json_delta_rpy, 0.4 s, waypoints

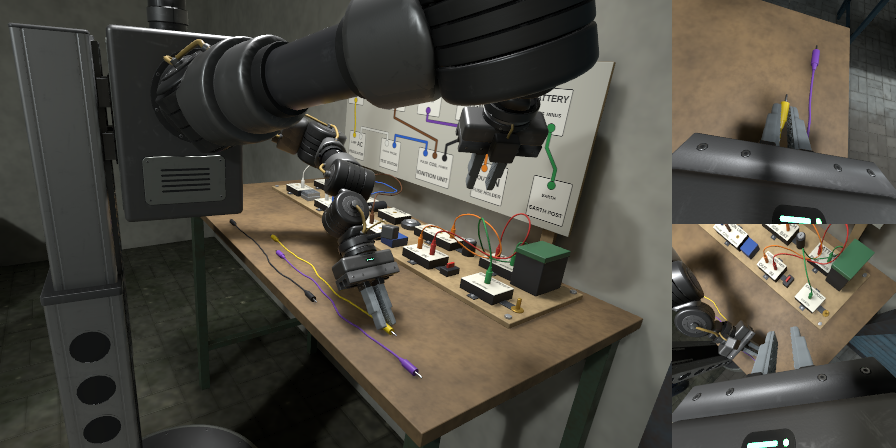R 470 -346 274, 27 46 -85, 87 -50 0, 20. L 349 -301 17, 8 -69 -72, -99 -12 0, 10. Base. Camera -32 -836 415, 43 84 -33, 90 -43 6

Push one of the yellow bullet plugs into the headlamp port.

{"right": {"position": {"x": 0.0, "y": 0.2, "z": 0.0}}, "left": {"position": {"x": 6.3, "y": 16.8, "z": 65.5}, "rotation": {"roll": 1.6, "pitch": -0.5, "yaw": -0.7}, "grip": 0.00}}
